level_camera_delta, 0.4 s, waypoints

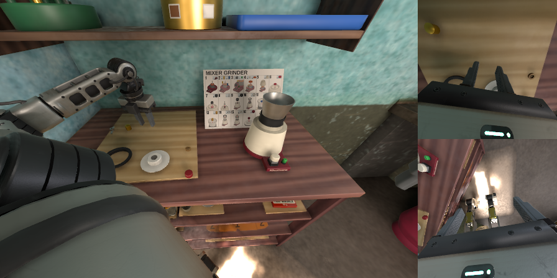R 332 178 72, 0 100 0, 75 0 -66, 110. L -256 331 476, 3 99 12, 98 0 -19, 38. Head 42 42. Camera 435, 0 66 75, 100 0 0

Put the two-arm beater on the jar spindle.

R500500500500500500500 L356529543504463500500 E499500
